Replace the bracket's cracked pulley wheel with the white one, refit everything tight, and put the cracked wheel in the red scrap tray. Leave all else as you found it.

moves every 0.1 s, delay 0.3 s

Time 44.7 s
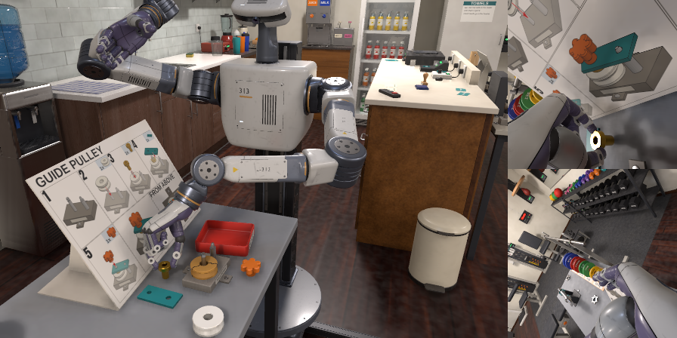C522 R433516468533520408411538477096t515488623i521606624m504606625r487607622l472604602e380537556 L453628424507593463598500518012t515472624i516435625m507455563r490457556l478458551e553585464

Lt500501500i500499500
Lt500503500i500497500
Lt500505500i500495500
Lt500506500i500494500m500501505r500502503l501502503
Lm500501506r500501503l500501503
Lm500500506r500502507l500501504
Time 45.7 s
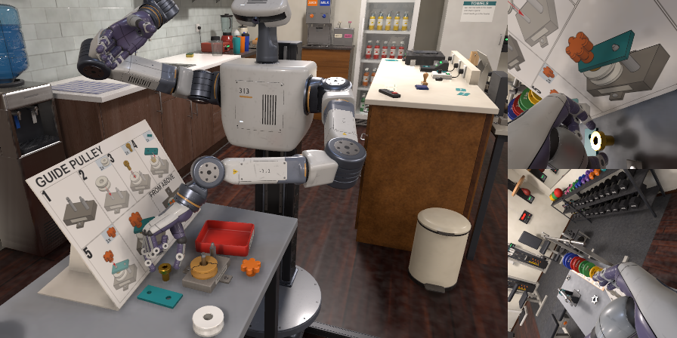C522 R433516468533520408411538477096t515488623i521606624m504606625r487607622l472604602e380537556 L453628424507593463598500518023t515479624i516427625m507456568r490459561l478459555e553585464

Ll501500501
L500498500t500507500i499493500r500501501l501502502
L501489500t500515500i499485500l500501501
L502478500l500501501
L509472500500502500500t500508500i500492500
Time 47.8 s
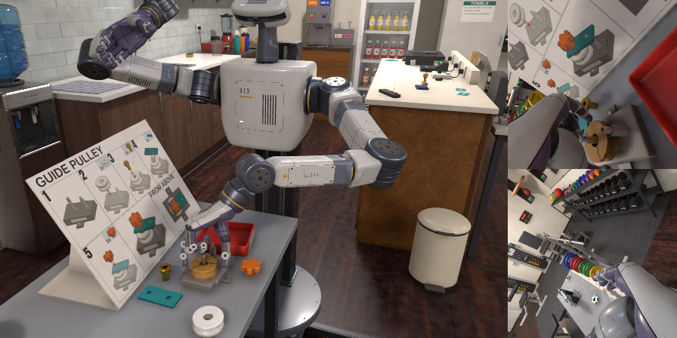C522 R433516468533520408411538476096t515488623i521606624m504606625r487607622l472604602e380537556 L474626424497593463600500494046t515494624i515412625m507456574r490460566l478461559e576586465

Lt500497500i501505500
Lt501492499i502511499m500500497r500500498l501499498
Lt501487498i502516498r500500497
Li501514498m500500497r500500497l501499497
L500501500t501485498i501516498m500500497r500500497
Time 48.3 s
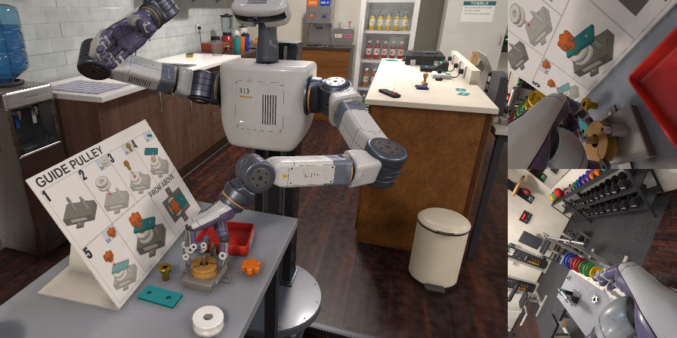C522 R433516468533520408411538476096t515488623i521606624m504606625r487607622l472604602e380537556 L474626424497593463600500494035t515487625i515419625m507456574r490460566l478461559e576586465

Lm500500497r500500497l500500498
Lm500500497r500500497l500500498
L500499499
L500490499m500500497r500500497l500499498
L500478500
L500465500m500500497r500499498l500499498
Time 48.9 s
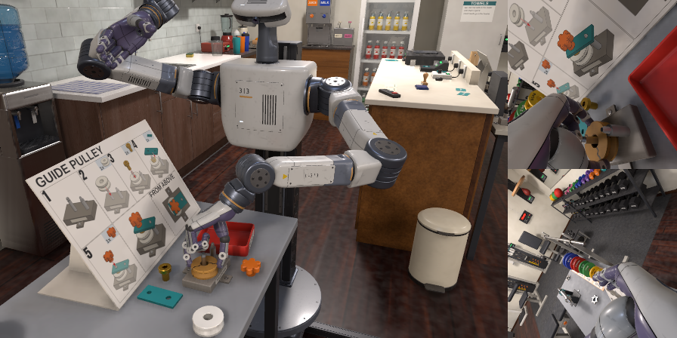C522 R433516468533520408411538476096t515488623i521606624m504606625r487607622l472604602e380537556 L474627424497593463600500494033t515487624i515421625m507456568r490460561l479460555e576586465

L501459503500501500500
L504468517500503500500
L508486533500505500500m500499499r499499499l500499499e517494502
L512500543500505500500e521498504
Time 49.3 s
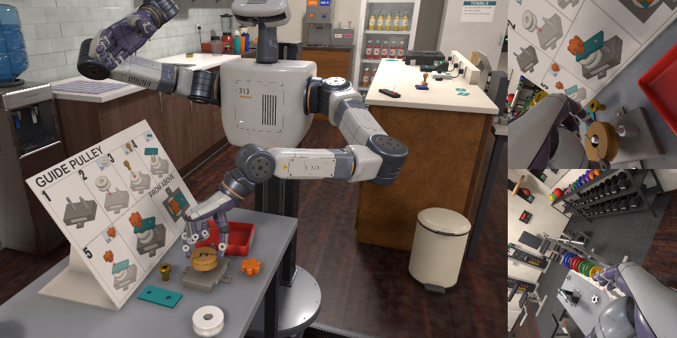C522 R433516468533520408411538477096t515488623i521606624m504606625r487607622l472604602e380537556 L474619424497593463600500494034t515487624i515421625m507456565r491460558l479459553e576582464

L512506546500506500500
L512509547500507500500r500498499
L511510547501506500500
L511513543501506499500
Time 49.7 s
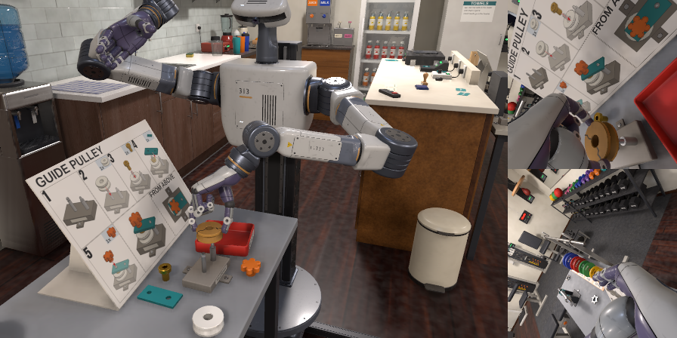C522 R433516468533520408411538476096t515488623i521606624m504606625r487607622l472604602e380538556 L477611436495593463599500488034t515487624i515421625m507455563r490459557l478458551e582579465

L509515535501505499500
L505517520500503500500
L502518508
L500512501
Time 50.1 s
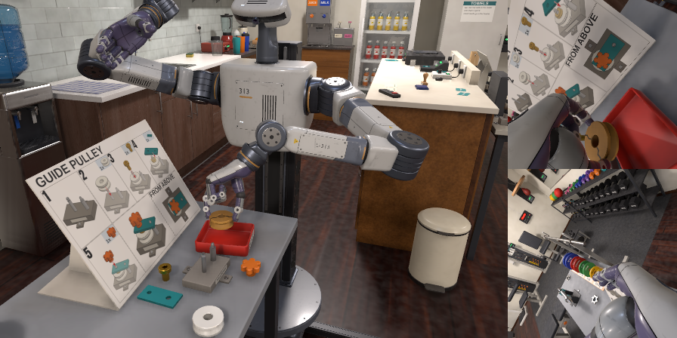C522 R433516468533520408411538476096t515488623i521606624m504606625r487607622l472604602e380538556 L482615456492593464598500479034t515487624i515421625m507455563r490457556l478458551e590582467

L500504500501500500500
hold
L500499500
hold
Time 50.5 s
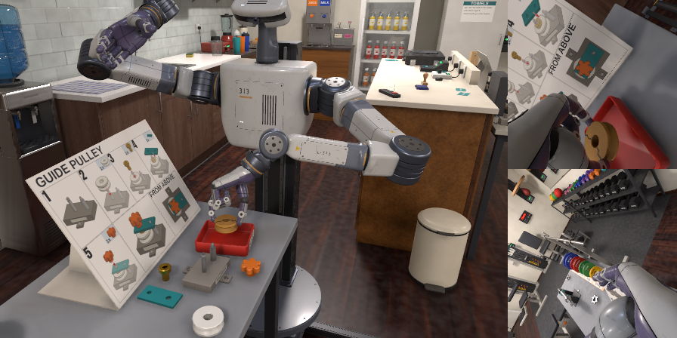C522 R433516468533520408411538477096t515488623i521606624m504606625r487607622l472604602e380538556 L484622461491593464597500476034t515487624i515421625m507455563r490457556l478458551e592585469

hold
L498509498
L497518496
L498522497
L500519499
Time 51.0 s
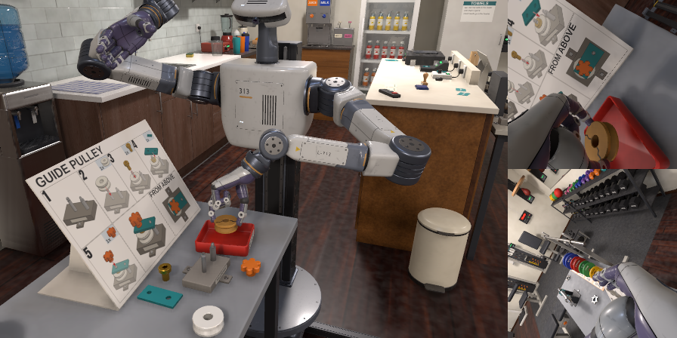C522 R433516468533520408411538477096t515488623i521606624m504606625r487607622l472604602e380537556 L484621461491593464597500476034t515487624i515421625m507455563r490457556l478458551e592585469

L500511501
L501504500t501489499i501512499
L500500500t500496500i500504500
Lt500501500i500499500
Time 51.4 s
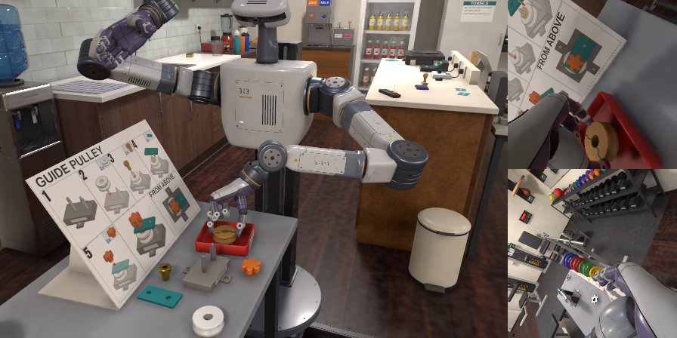C522 R433516468533520408411538477096t515488623i521606624m504606625r487607622l472604602e380537556 L483629460491593465597500476034t515487624i515421625m507455563r490457556l478458551e592589470

Lt500503500i500497500
Lt500505500i500495500
Lt500507500i500492500m500501505r500502504l500502503
Lt500505500i500495500m500501506r500501504l500501503
Lt500502500m500500506r500502507l500501504
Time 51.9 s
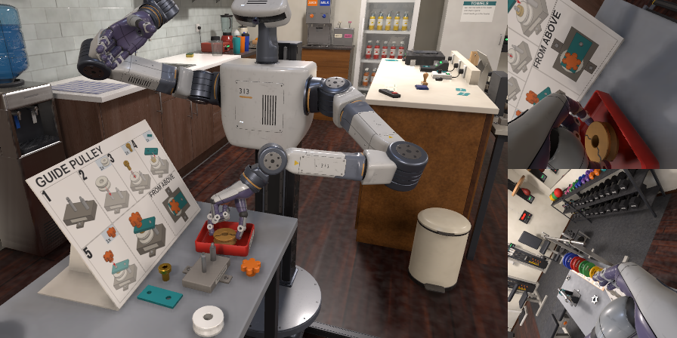C522 R433516468533520408411538476096t515488623i521606624m504606625r487607622l472604602e380537556 L483630460491593464597500476037t515489624i515419626m507455563r490457556l478458551e592590470

Lm499500506
Lm499501505r500500503l501502504
Lr500500502
Lr500500502l501501503
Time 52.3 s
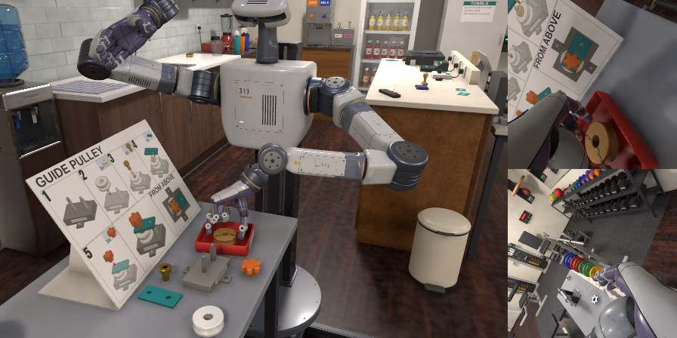C522 R433516468533520408411538476096t515488623i521606624m504606625r487607622l472604602e380537556 L483630460491593464597500476046t515495624i515412626m507456569r490459561l478459555e592590470

hold
L500498500m500500501r500500501
L500489500
L500478498
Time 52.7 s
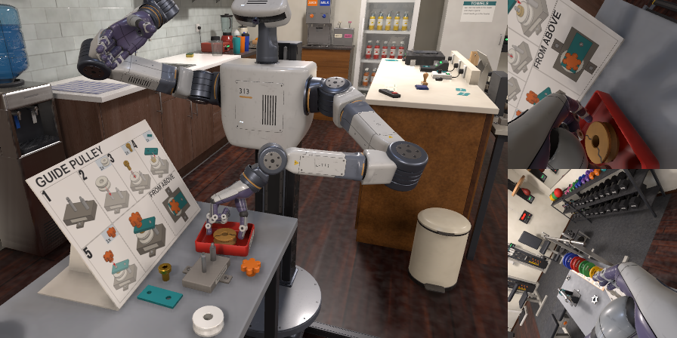C522 R433516468533520408411538477096t515488623i521606624m504606625r487607622l472604602e380537556 L483630460491593464597500476045t515495624i514412626m506457574r490460565l479461559e592590470

L500471487500499500500e498482494
L499469475500497500500
L498478461499495500500
L497490452499494500500
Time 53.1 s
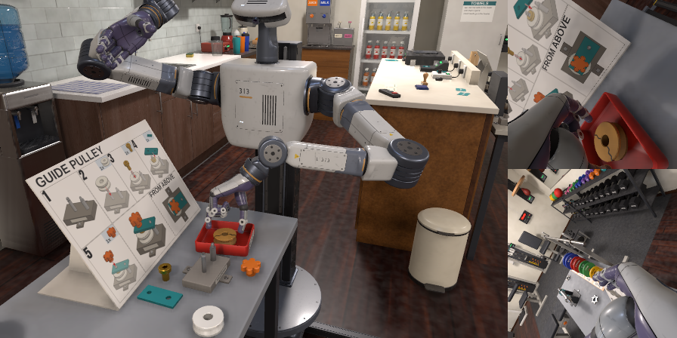C522 R433516468533520408411538476096t515488623i521606624m504606625r487607622l472604602e380537556 L483624459491593464597501476045t515495624i515412626m506457574r490460566l479461559e592588470

L497497449500493500500
L497498449499493500500
L498498448499493500500
L498498448499493500500
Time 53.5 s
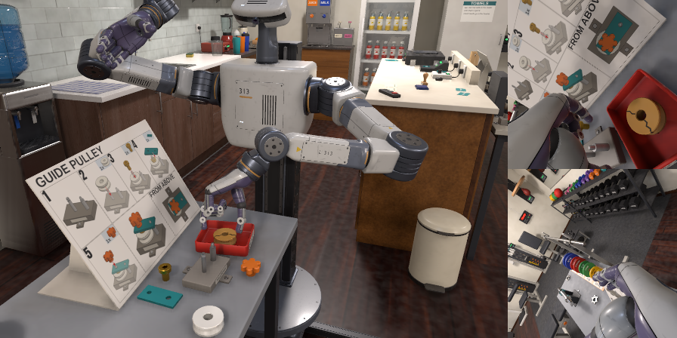C522 R433516468533520408411538477096t515488623i521606624m504606625r487607622l472604602e380538556 L482616442494593463599500484045t515495624i515412626m506457574r490460566l479461559e589582467

L498498448499493500500e480493494
L497498448499493500500
L497498449498493500500
L497500450498494500500
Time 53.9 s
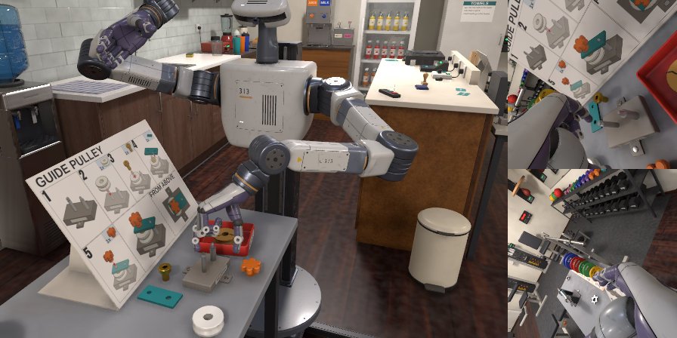C522 R433516468533520408411538477096t515488623i521606624m504606625r487607622l472604602e380537556 L481616420498593463600500494045t515495624i515412626m506457574r490460566l479461559e582581465

L498508455499494500500
L498518464499495500500
L499522479
L499520492499499500500
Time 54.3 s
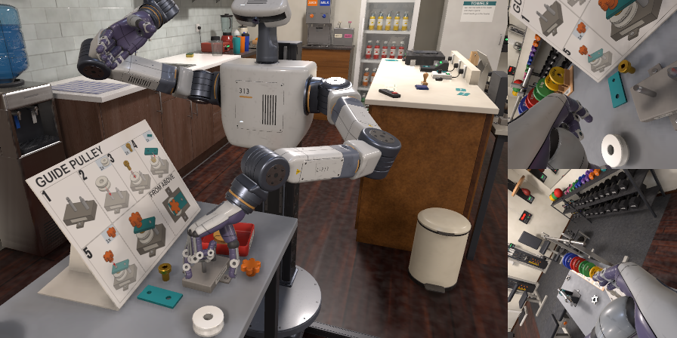C522 R433516468533520408411538477096t515488623i521606624m504606625r487607622l472604602e380537556 L480615398501592462600500503045t515495624i515412626m506457574r490460566l479461559e571579463

L500511499
L500504500
hold
hold
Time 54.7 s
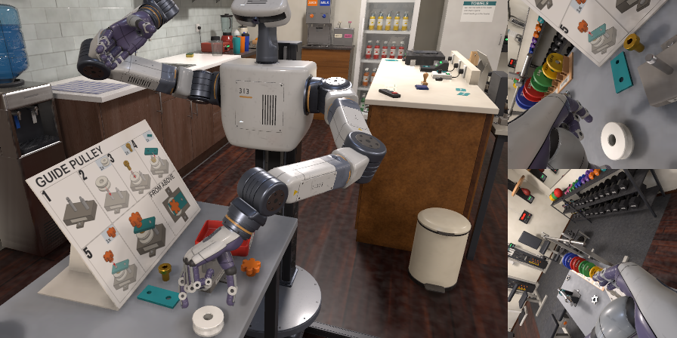C522 R433516468533520408411538477096t515488623i521606624m504606625r487607622l472604602e380537556 L480623390503592462600500507045t515495624i515412626m506457574r490460566l479461559e563581463

L500510500
L500519500
L499520500
L499515500
